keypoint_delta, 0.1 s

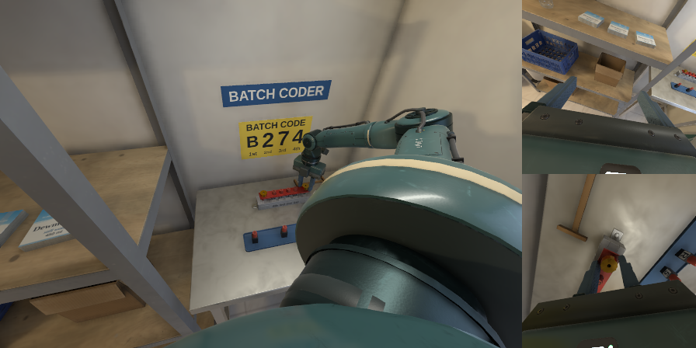R 181 522 569, 1 100 -1, 79 -1 -61, 34. L -436 244 -200, -30 49 81, 93 -2 36, 110. Base. Head -49 39. Camera 595, 0 63 78, 100 0 0

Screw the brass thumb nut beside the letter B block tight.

R501500500490500477511500523 L500500500 B500500500 E500500
